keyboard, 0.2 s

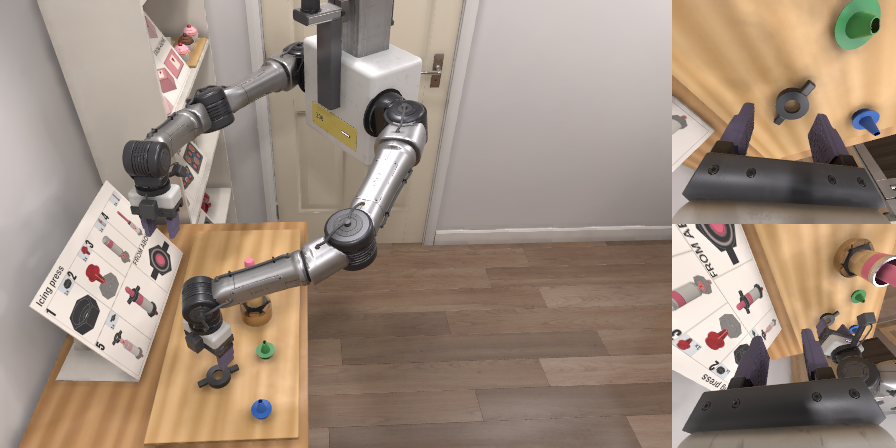R -375 735 833, -1 99 -10, 99 0 -10, 42. L -260 943 657, 0 100 0, 82 0 -57, 68. Base. Camera 1031, 1 65 76, 100 -1 0

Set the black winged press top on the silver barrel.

L> f2 s1
